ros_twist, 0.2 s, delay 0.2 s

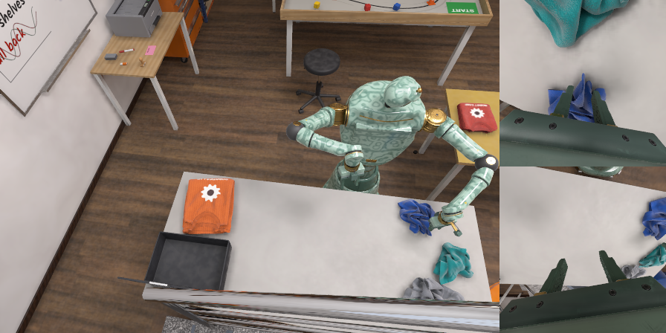R 439 -157 343, 21 8 -97, -33 94 0, 60. L 511 315 101, -1 1 -100, 33 -94 -1, 34. Base. Camera 1248 -392 1766, -51 -16 -85, -16 98 -9

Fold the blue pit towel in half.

right_twist: {linear: {x: 0.000, y: 0.000, z: 0.000}, angular: {x: 0.00, y: 0.00, z: 0.00}}
right_gripper: {position: 0.060}
left_twist: {linear: {x: 0.011, y: 0.016, z: -0.099}, angular: {x: 0.00, y: 0.00, z: 0.00}}
left_gripper: {position: 0.030}
cmd_vel: {linear: {x: 0.000, y: 0.000}, angular: {z: 0.00}}
